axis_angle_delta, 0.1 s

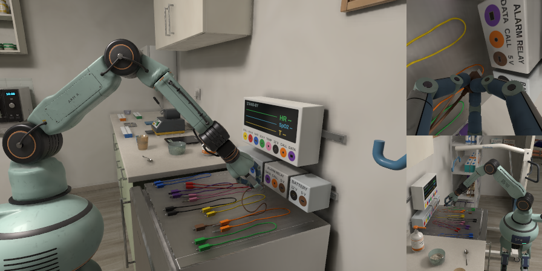R -219 -680 102, -1 -66 -75, -73 -51 46, 7, tips 0 -15 145, 2 1 140, -14 10 146. Base. Camera -911 -195 483, 90 -37 -24, -38 -93 0

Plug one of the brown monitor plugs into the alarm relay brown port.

position: -0.2 -2.0 -0.3; rotation: -0.56 -0.57 -0.60 10.8; gripper: 0.0; thumb: 0.0 1.0 -0.4; index: 0.1 0.0 0.0; middle: 1.0 -1.3 -0.8
base: 0.0 0.0 0.0
